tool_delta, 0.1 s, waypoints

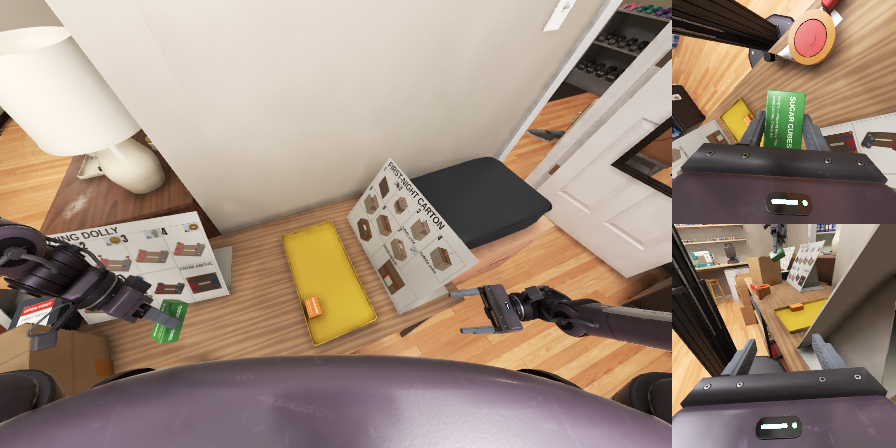R 328 619 159, -98 21 -3, -3 0 100, 80. L -372 520 118, 40 91 -15, -85 43 31, 50. Base. Head 0 54. Camera 750, 0 81 59, 100 0 0

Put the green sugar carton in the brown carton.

R499500499501500501500 L561554453486503517497 B501499500 E499500
